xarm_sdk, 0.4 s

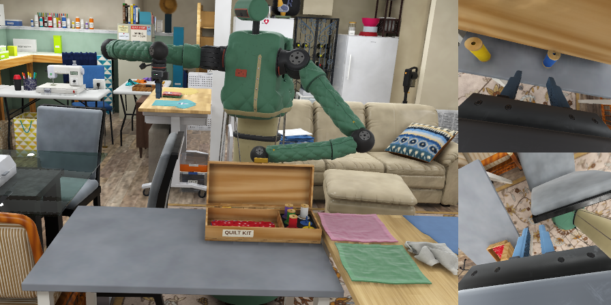R 556 -338 473, 0 0 -100, -98 -21 0, 20. L 620 197 74, 68 22 -70, 30 -95 0, 52. Base. Camera 2553 593 836, -92 -26 -28, -29 96 5
right.set_servo_cartesian([556.2, -338.4, 472.6, -180.0, -0.1, -78.0])
right.set_gripper_position(152)
left.set_servo_cartesian([619.7, 197.0, 73.6, -179.7, -45.9, 17.5])
left.set_gripper_position(399)
base.move(0.0, 0.0, 0.0)

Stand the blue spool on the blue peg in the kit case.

right.set_servo_cartesian([555.9, -338.2, 472.7, -179.9, -0.2, -78.0])
left.set_servo_cartesian([650.4, 172.2, 50.7, -179.7, -46.3, 17.9])
base.move(-0.2, 0.0, 0.0)
